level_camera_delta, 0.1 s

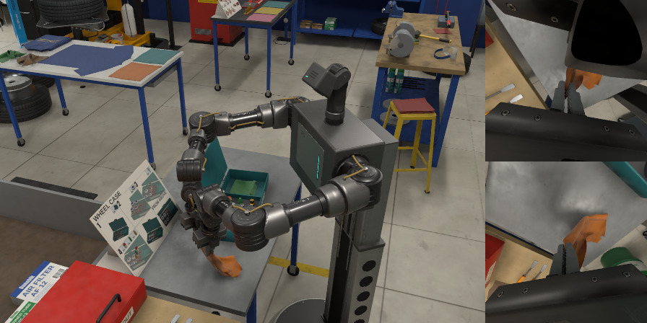R -179 1174 1281, 8 99 -15, 86 0 50, 4. L -140 1173 1215, -9 98 15, 86 0 50, 7. Base. Camera 2168, -1 54 84, 100 2 0

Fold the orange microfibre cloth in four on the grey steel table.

R504464503500500500497 L505464503500500499499 B500500500
